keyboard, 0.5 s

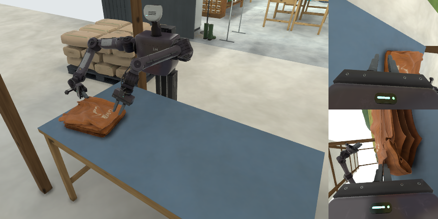R -573 874 1426, 68 19 -71, -13 98 14, 2. L -271 732 1047, -44 88 -16, -87 -37 33, 25. Base. Camera 962, -1 57 82, 100 1 0

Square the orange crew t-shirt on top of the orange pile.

R> a4 f1 s7 q1 x2
